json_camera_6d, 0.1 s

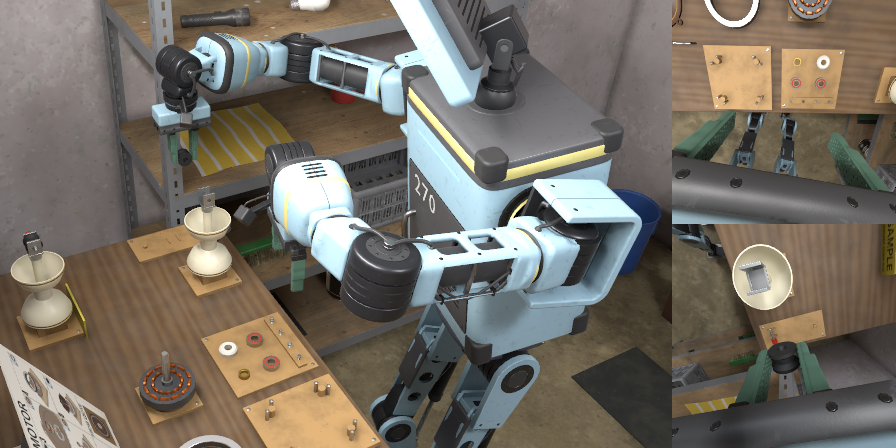R -327 -148 1715, -7 80 60, -87 25 -43, 31. L -86 69 1419, -6 80 59, -32 -58 75, 110. Base. Camera 1199, 6 -80 -59
{"right": {"position": [-0.327, -0.148, 1.715], "rotation": [0.487, 0.551, -0.678, -0.871, 0.245, -0.426], "gripper": 0.031}, "left": {"position": [-0.086, 0.069, 1.419], "rotation": [-0.945, 0.146, -0.291, -0.321, -0.577, 0.751], "gripper": 0.110}, "base": [0.000, 0.000, 0.000]}

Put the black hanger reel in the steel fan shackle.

{"right": {"position": [-0.291, -0.122, 1.682], "rotation": [0.482, 0.547, -0.685, -0.874, 0.248, -0.417], "gripper": 0.001}, "left": {"position": [-0.086, 0.069, 1.419], "rotation": [-0.945, 0.146, -0.292, -0.321, -0.577, 0.751], "gripper": 0.110}, "base": [0.000, 0.000, 0.000]}
